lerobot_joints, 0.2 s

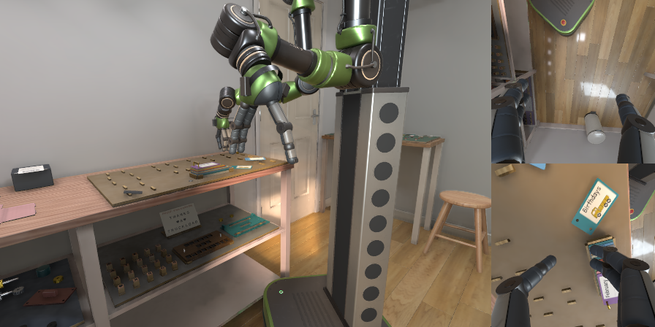R joints 8 -14 102 -36 -68 -114, 393 -322 112, 0 0 -100, -41 91 0, 50, tips 0 -34 145, 12 33 147, -12 33 146. L joints 22 -12 116 -42 -110 -89, 321 391 213, 0 0 -100, -58 82 0, 126, tips 0 75 145, 12 -74 147, -12 -74 147. Torso joints 839. Base. Camera 393 857 295, -9 -97 -22, -100 10 -3
{"right_j1.pos": 7.6, "right_j2.pos": -14.2, "right_j3.pos": 101.8, "right_j4.pos": -35.9, "right_j5.pos": -68.2, "right_j6.pos": -113.8, "right_grip.pos": 39, "right_thumb_x.pos": 0.0, "right_thumb_y.pos": -34.0, "right_thumb_z.pos": 145.2, "right_index_x.pos": 11.5, "right_index_y.pos": 33.1, "right_index_z.pos": 146.9, "right_middle_x.pos": -11.5, "right_middle_y.pos": 32.5, "right_middle_z.pos": 146.4, "left_j1.pos": 21.8, "left_j2.pos": -11.5, "left_j3.pos": 116.2, "left_j4.pos": -41.8, "left_j5.pos": -109.8, "left_j6.pos": -89.4, "left_grip.pos": 100, "left_thumb_x.pos": 0.0, "left_thumb_y.pos": 75.2, "left_thumb_z.pos": 145.4, "left_index_x.pos": 11.5, "left_index_y.pos": -74.1, "left_index_z.pos": 146.5, "left_middle_x.pos": -11.5, "left_middle_y.pos": -74.1, "left_middle_z.pos": 146.5, "t1.pos": 839.1, "forward.pos": 0.0, "left.pos": 0.0, "turn_left.pos": 0.0}

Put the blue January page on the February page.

{"right_j1.pos": 7.5, "right_j2.pos": -14.3, "right_j3.pos": 101.9, "right_j4.pos": -36.0, "right_j5.pos": -68.3, "right_j6.pos": -113.7, "right_grip.pos": 40, "right_thumb_x.pos": 0.0, "right_thumb_y.pos": -34.5, "right_thumb_z.pos": 145.1, "right_index_x.pos": 11.5, "right_index_y.pos": 32.9, "right_index_z.pos": 147.4, "right_middle_x.pos": -11.5, "right_middle_y.pos": 32.4, "right_middle_z.pos": 146.4, "left_j1.pos": 21.9, "left_j2.pos": -11.6, "left_j3.pos": 116.3, "left_j4.pos": -41.7, "left_j5.pos": -109.8, "left_j6.pos": -89.4, "left_grip.pos": 100, "left_thumb_x.pos": 0.0, "left_thumb_y.pos": 75.2, "left_thumb_z.pos": 145.4, "left_index_x.pos": 11.5, "left_index_y.pos": -74.1, "left_index_z.pos": 146.5, "left_middle_x.pos": -11.5, "left_middle_y.pos": -74.1, "left_middle_z.pos": 146.5, "t1.pos": 839.1, "forward.pos": 1.0, "left.pos": 3.2, "turn_left.pos": -2.6}
